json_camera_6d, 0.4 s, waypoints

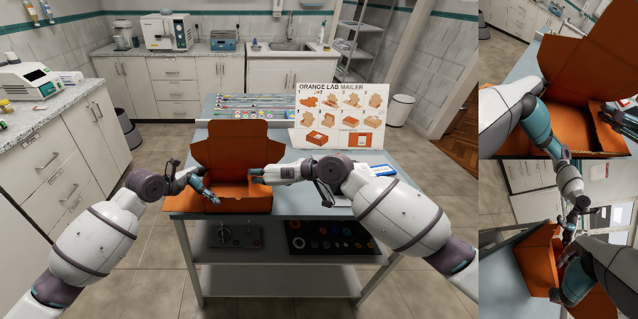R 93 60 774, -25 6 97, -97 -1 -25, 51, tips 21 23 153, 29 94 154, 6 95 155. L -78 102 773, 84 43 34, 17 39 -90, 119, tips 22 36 137, 31 -151 137, 7 -152 140. Base. Head 0 38. Camera 1457, 0 -79 -62
{"right": {"position": [0.093, 0.060, 0.774], "rotation": [0.004, 0.998, -0.064, -0.969, -0.012, -0.247], "gripper": 0.051, "thumb": [0.021, 0.023, 0.153], "index": [0.029, 0.094, 0.154], "middle": [0.006, 0.095, 0.155]}, "left": {"position": [-0.078, 0.102, 0.773], "rotation": [0.523, -0.813, -0.256, 0.168, 0.392, -0.904], "gripper": 0.119, "thumb": [0.022, 0.036, 0.137], "index": [0.031, -0.151, 0.137], "middle": [0.007, -0.152, 0.140]}, "base": [0.000, 0.000, 0.000], "head": [0.001, 0.664]}

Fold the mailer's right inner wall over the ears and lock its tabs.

{"right": {"position": [0.089, 0.067, 0.788], "rotation": [0.007, 0.998, -0.065, -0.969, -0.009, -0.246], "gripper": 0.045, "thumb": [0.021, 0.026, 0.153], "index": [0.030, 0.092, 0.154], "middle": [0.006, 0.091, 0.155]}, "left": {"position": [-0.077, 0.106, 0.776], "rotation": [0.526, -0.807, -0.268, 0.170, 0.408, -0.897], "gripper": 0.119, "thumb": [0.016, 0.025, 0.142], "index": [0.032, -0.149, 0.138], "middle": [0.006, -0.138, 0.145]}, "base": [0.000, 0.001, 0.000], "head": [0.001, 0.664]}
